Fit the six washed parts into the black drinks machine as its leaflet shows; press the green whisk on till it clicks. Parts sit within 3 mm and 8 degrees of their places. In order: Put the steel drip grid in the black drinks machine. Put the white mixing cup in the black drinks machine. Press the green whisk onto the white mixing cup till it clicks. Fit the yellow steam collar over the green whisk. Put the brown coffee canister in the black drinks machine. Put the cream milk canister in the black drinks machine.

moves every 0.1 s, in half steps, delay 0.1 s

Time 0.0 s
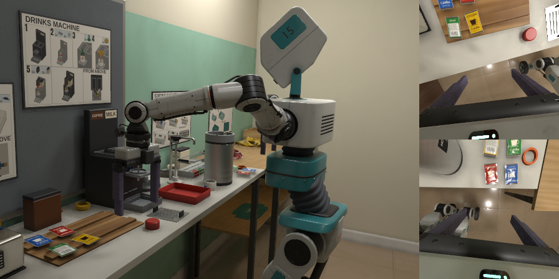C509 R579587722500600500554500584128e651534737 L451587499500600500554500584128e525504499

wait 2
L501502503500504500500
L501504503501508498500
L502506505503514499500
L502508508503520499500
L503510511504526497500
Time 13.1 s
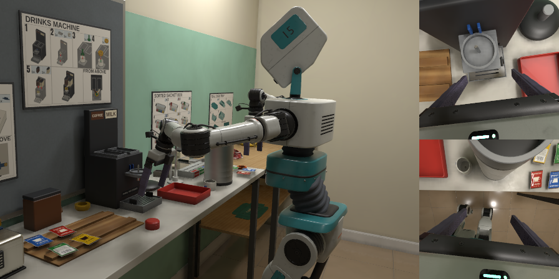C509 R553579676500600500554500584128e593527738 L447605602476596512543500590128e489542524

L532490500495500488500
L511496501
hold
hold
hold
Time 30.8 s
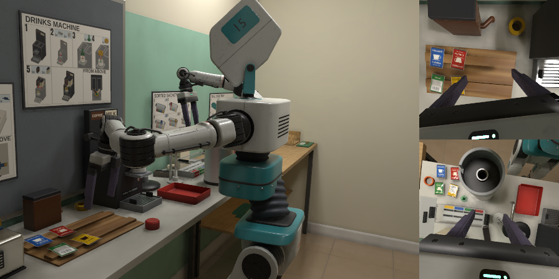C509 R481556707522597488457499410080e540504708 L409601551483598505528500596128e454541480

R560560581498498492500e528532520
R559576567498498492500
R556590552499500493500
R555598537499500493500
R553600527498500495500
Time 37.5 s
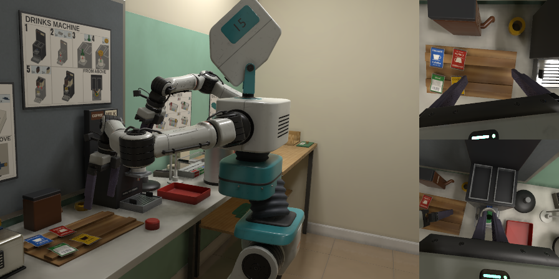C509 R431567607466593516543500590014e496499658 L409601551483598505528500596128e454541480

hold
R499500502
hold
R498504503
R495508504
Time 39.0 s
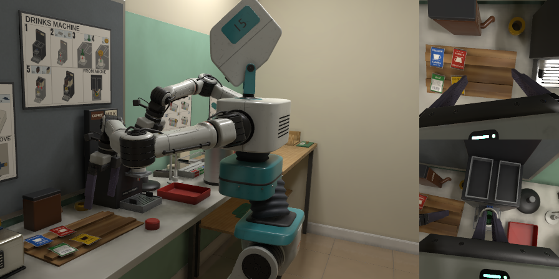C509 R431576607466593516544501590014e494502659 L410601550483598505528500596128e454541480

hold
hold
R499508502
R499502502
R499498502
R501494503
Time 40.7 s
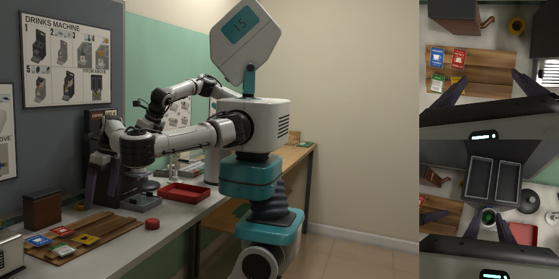C509 R430576607465592516543501590038e494502659 L409601551483598505528500596128e454541480

hold
R503474502 L500500500500500500460
R509452509 L498500503500502500460
R526460544 L489502516503506504460
R540480580 L473504536506514506500
R545492601 L455506564509524509460
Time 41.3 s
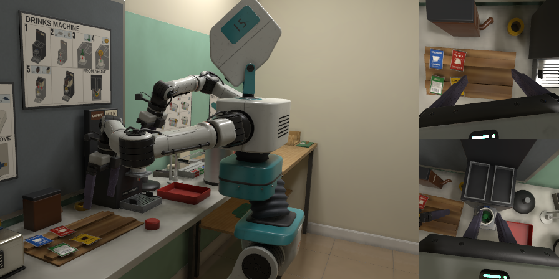C509 R433569611465592516543500590038e497499663 L408602552483598506530499595118e454541481

R541498607 L439508585512532516474
R533502610 L429510598514536519500
R524504612e563508581 L427510601513536521500
R520510612e561514571 L430510596512534523500
R514512606e557520562 L439508585511530522500
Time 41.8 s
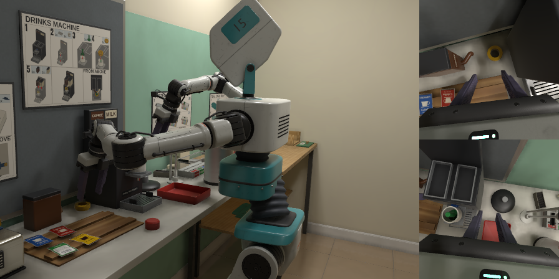C509 R443568641465592516543501590038e513499689 L392604575474594523557496582070e446546494

R511512584 L457506561506522517500
R506508558 L473502536505512512500
R504504530 L488502514503506506500
R502502508
L500500500
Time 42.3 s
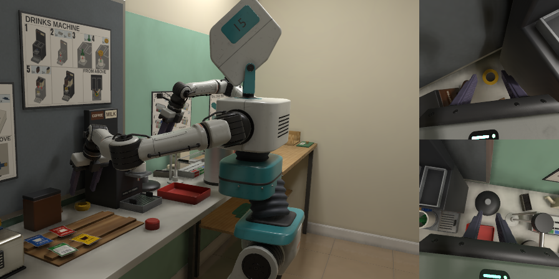C509 R446571661465592516543501590038e525503700 L381605589467588533571500570070e443548503

hold
L500504500
L498522503
L497540505
L500550504
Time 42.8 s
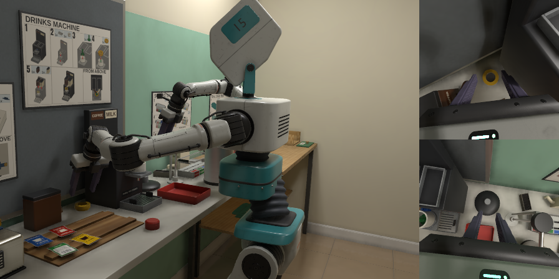C509 R446571661465592516543501590038e525503700 L381606590467588534571500570070e443549503

L499550502
L499544502
L499534502
L500520500
hold
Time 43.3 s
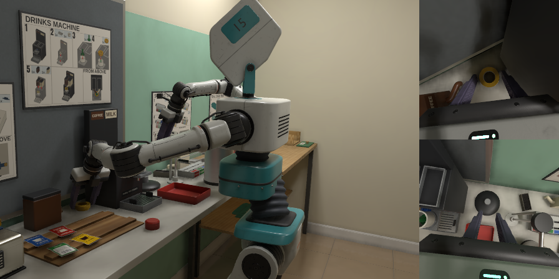C509 R446571661465592516543500590038e525503700 L381619591467588533571500570070e443554505

hold
L500500500500500500460
L500500500500500500460
L500500500500500500460
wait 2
L500500500500500500460
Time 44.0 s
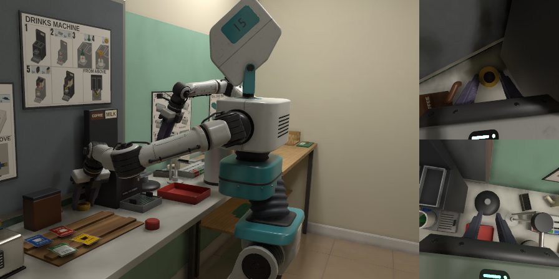C509 R446571661465592516543501590038e525503700 L381620591467588534571500570056e443554505

L500494500500500500490
L501468498500498500490
L503438495500496500490
L513410484500492500500
L524392474499486497500
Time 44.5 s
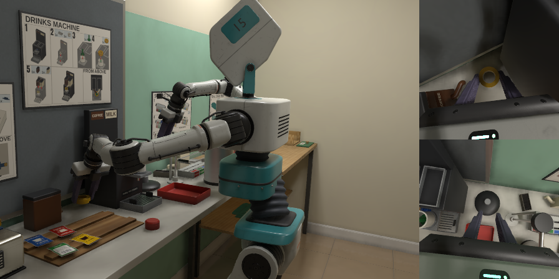C509 R446571661465592516543501590038e525503700 L382611590466588533570500572056e443552503

L529384473499486497500
L530384475498486499500
L537384479498486499500
L545386486499486497500
L560398499499484497500
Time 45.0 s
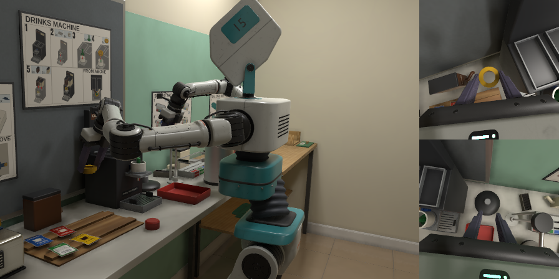C509 R446571661466592516543501590038e525503700 L389582583462588528560500580056e444540497

L574412519500484500500
L588440540500486500500
L598468559499488497500
L598494571499490497500
L596512574500492500500
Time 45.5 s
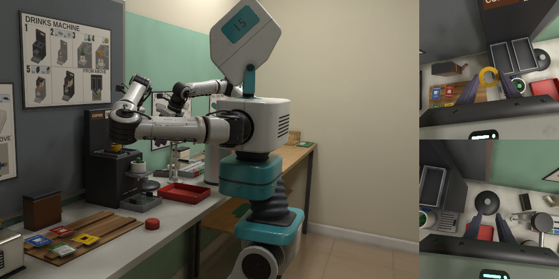C509 R446571661466592516543500590038e524503700 L413562592459588522547500588056e440530505

L585526570500494500500e486490579
L570540560501496498500e494478561
L541548534501498498500
L513546510
L500530500
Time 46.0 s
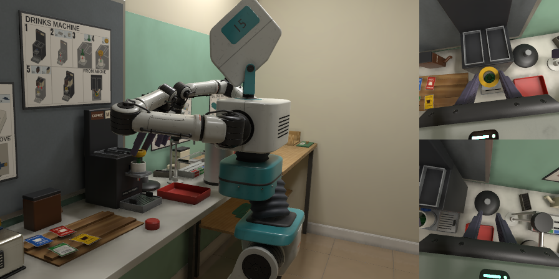C509 R446571661466592516543501590038e525504700 L431571607457588520543501590056e437527524

hold
hold
hold
L499506502
L499510502
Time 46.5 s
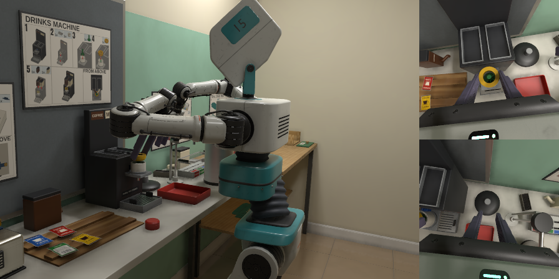C509 R446571661465592516543501590038e525504700 L431574607458588520543500590056e437529523

L500512500
L501514498
L498514499
L498512499
L500508500
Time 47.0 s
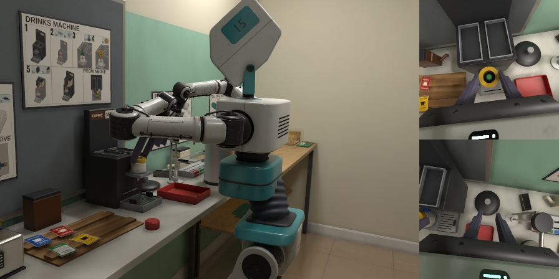C509 R446571661465592516543501590038e525504700 L431577607458588520543500590056e437531523

hold
hold
L502504501501500498524
hold
hold
hold
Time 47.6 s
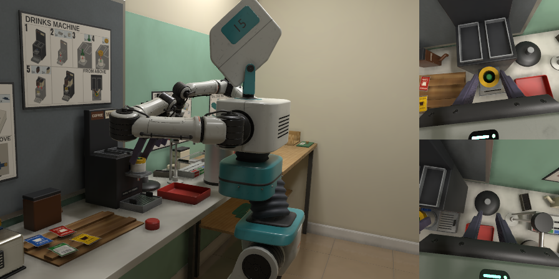C509 R446571661465592516543501590038e525504700 L431578607458588521543499590073e437531522

hold
hold
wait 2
L499472497500498500500
L494446490498494499500
L477442460498478495500
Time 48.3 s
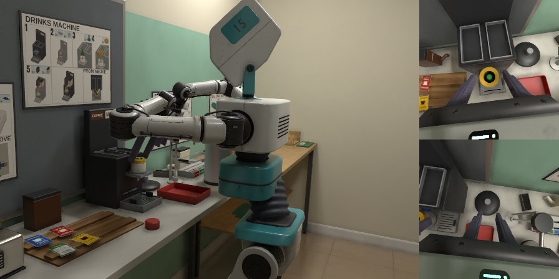C509 R446571661465592516543500590038e525504700 L430574606458588520542499591080e437530522

L456454427500458488500e510454457
L441464408499448486500e516442443
L433472403498444487500e517458445
L423490409496446491500e513482461
L412510419496448495500e510486474
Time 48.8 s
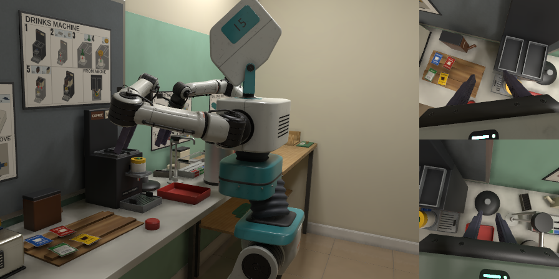C509 R446571661465592516543501590038e525503700 L416563585463593502500498600080e440519511

L408526426495444497500e504492493
L407534432496440500500e497506505
L407542437494440503500
L405544436492442507500
L405544436491444509500
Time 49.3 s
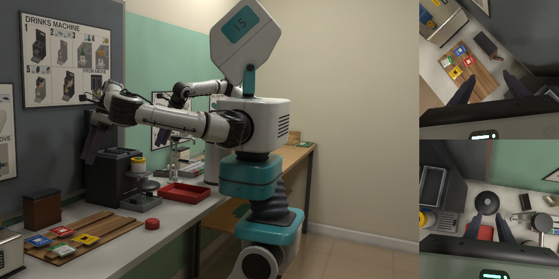C509 R446571661465592516543501590038e525503700 L393571567470593481452502588080e440519510

L407542437491446511500
L409538442490452513500
L413534447489458515500
L432526458492468514500
L454516472494480510500
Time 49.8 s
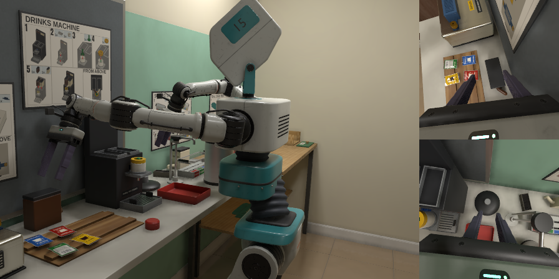C509 R446571661465592516543500590038e525503700 L366582548478588458414502551080e437524524

L476508489
hold
L498500503
hold
L500504500500500500494
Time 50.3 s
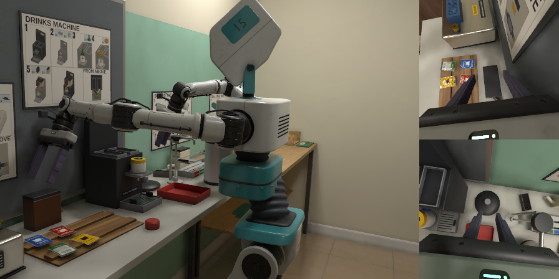C509 R446571661465592516543500590038e525503700 L362583545477587455411500546080e437526529

L500522500
L502540501
L502548501500502500500
L499548502
L500544500
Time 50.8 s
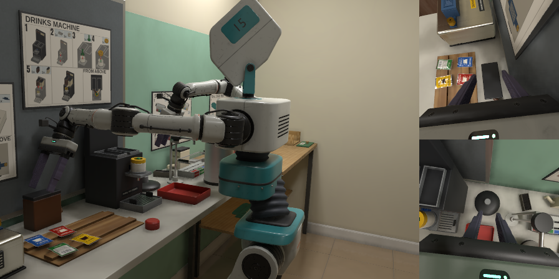C509 R446571661465592516543501590038e525503700 L362591546477587455411500546074e436529529

L500540500
L500536500
L500532500
L500518500
hold
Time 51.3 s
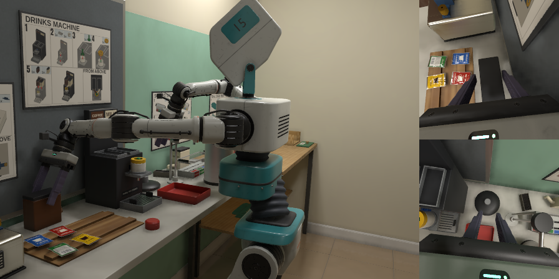C509 R446571661465592516543501590038e525503700 L362602546477587455411500546074e436535529

hold
L502500501500500500460
L500502500500500500460
L500500500500500500460
L500500500
L500500500500500500460
